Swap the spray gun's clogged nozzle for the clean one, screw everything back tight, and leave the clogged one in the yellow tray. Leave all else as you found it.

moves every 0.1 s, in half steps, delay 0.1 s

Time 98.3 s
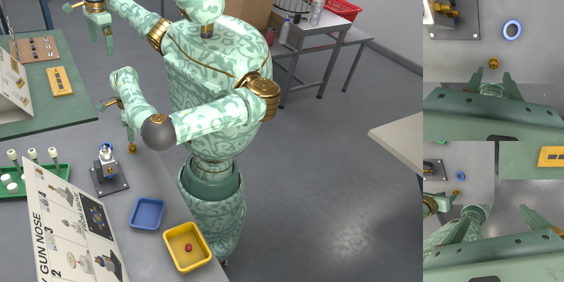C542 R415628506500600500434500575110e405601572 L443687459500600500467500594044e478626395

L502518501501482502500
L502508501501490502500
L502504499
hold
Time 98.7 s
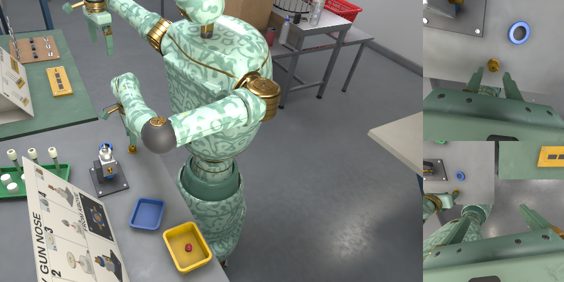C542 R415628506500600500434500575110e405601572 L444690459500600500458500591044e478627395

L500500500
hold
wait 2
L501516502
L501534502
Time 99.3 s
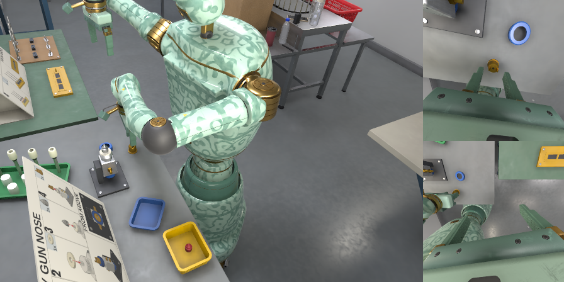C542 R415628506500600500434500575110e405601572 L443690459500600500458500591044e478628395

L502542499
L502538499
L502526499
L502516499
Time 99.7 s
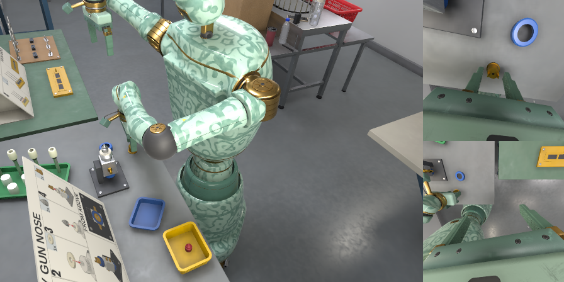C542 R415628506500600500434500575110e405601572 L444698459500600500458500591044e479634396

L500508500
hold
hold
L500498500500500500460
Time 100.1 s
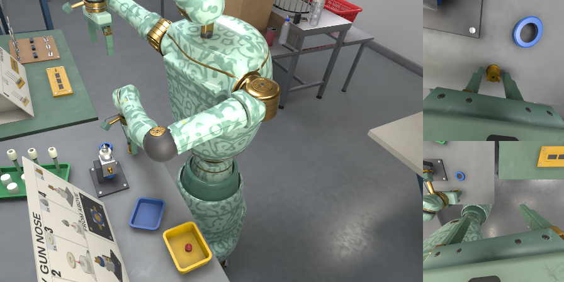C542 R415628506500600500434500575110e405601572 L444700459500600500458500591044e479635396

L500498500500500500460
L502500499500500500462
L502500501
hold
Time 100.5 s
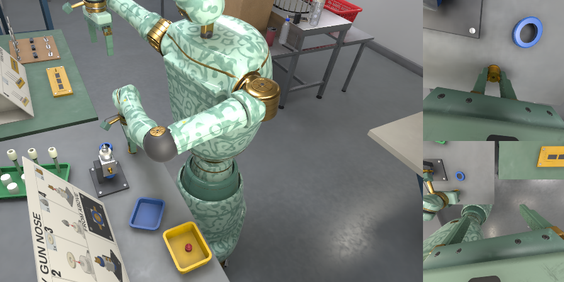C542 R415628506500600500434500575110e405601572 L444700459500600500458500591026e479635396

hold
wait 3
L500482500
L500462500
L499438498
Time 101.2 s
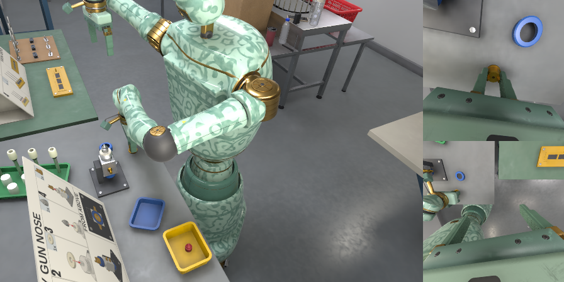C542 R415628506500600500434500575110e405601572 L444697459500600500458499591026e478632396

L499420498
L498406494
L497400488e505430495
L495398481e510434491
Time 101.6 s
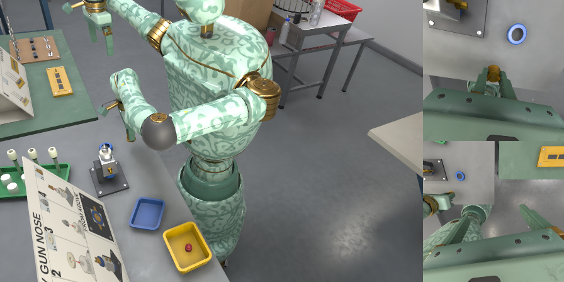C542 R415628506500600500434500575110e405601572 L443680458499600500458500591026e479618394

L490402471
L484414455
L478428442
L474454426
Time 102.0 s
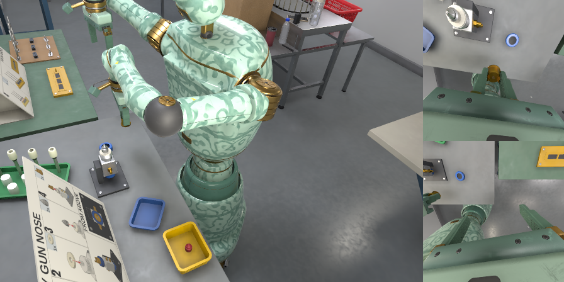C542 R415628506500600500434500575110e405601572 L441660450500600500458500591026e483606390

L472476416
L472494418
L474504426
L480508441
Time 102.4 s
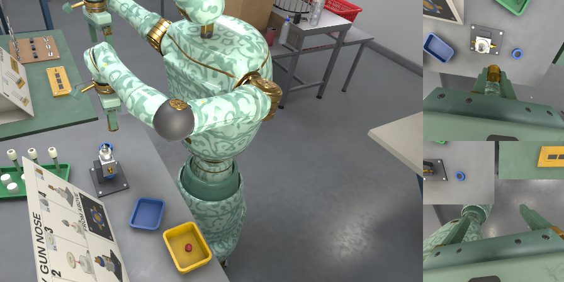C542 R415628506500600500434500575110e405601572 L435656433500600501458499591026e489608383

L486510456498500501500
L490512471
L495510487
L499506496
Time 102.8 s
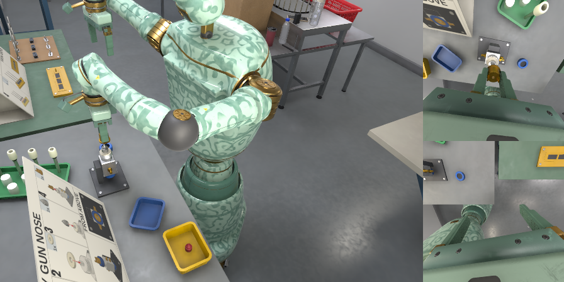C542 R415628506500600500434500575110e405601572 L432658425500600500458500591026e490611381

hold
L502500499
hold
hold
hold
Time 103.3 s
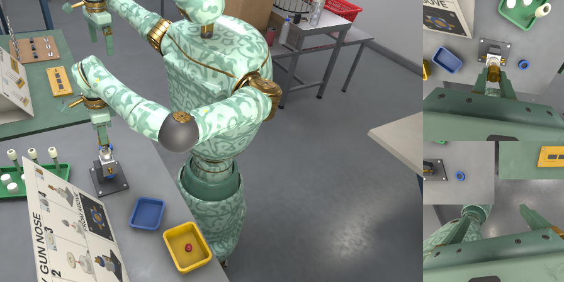C542 R415628506500600500434500575110e405601572 L431659424500600500458500591026e490611381

L500510500
L500522500
L501526502
L501524502
